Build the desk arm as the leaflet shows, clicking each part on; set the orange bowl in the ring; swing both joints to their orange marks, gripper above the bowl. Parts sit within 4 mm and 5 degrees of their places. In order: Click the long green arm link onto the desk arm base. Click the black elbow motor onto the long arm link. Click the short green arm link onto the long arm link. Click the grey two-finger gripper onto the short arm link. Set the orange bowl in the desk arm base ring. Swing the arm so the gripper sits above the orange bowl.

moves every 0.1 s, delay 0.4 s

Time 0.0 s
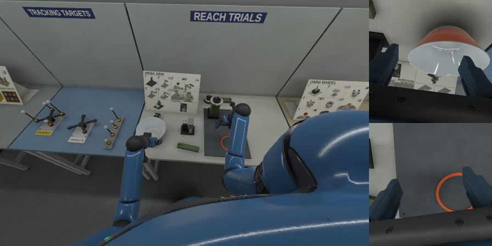C555 R563680369488596526599508514094e553651281 L454679344509583554401501515094e446653236

hold
R497494505502496502500 L499493503501500500500
R491484513505490505500 L497482507503501500500
R487476520510484508500 L494469513506503499500
R485473524515478511500 L492458519510504498500
R484472524519474512500 L492451523514505497500
R484471524522473512500 L492447524516506497500
R483470523524475511500 L492448522515506497500
R484469523525478510500 L492452520513505497500
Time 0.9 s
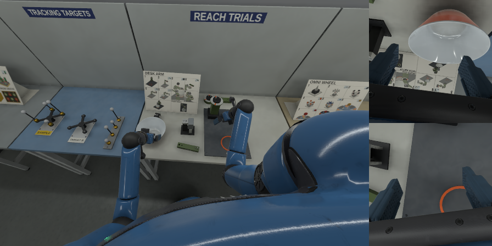C555 R559672375474591533593514533094e554650284 L452669349512579560402501518094e446652239

R486472521521483508500 L493460517510503498500
R489476518515489506500 L494471512506502499500
R493485511509494503500 L497484507503501499500
R497494504 L499494502
hold
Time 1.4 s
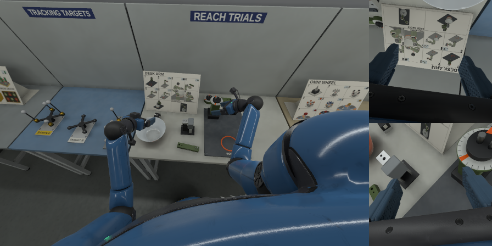C555 R550656388440565546564506576094e559647291 L448642360522561576404500528094e443650248

R500499499
hold
hold
hold
B501494501
